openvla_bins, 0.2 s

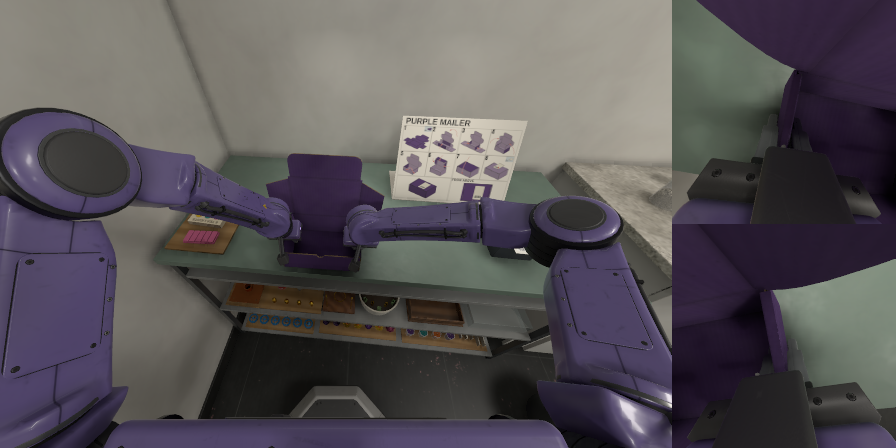R 71 67 720, 2 31 95, 100 6 -4, 13. L -145 45 724, 2 28 96, 100 3 -3, 19. Base. Head 0 49. Camera 1456, 0 -66 -75

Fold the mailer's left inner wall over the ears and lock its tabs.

128 128 128 128 128 128 18 128 128 128 128 128 128 1 128 128 128 128 128
